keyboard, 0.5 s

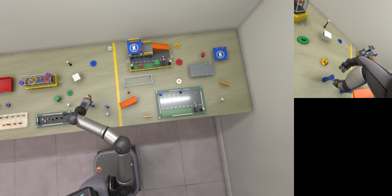R -375 1216 157, 0 100 0, 27 0 96, 30, tips 12 18 104, 20 61 105, 5 61 105, -8 34 56. Base. Camera 1319, 0 99 16, 100 0 0

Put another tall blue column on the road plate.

> d2 f13
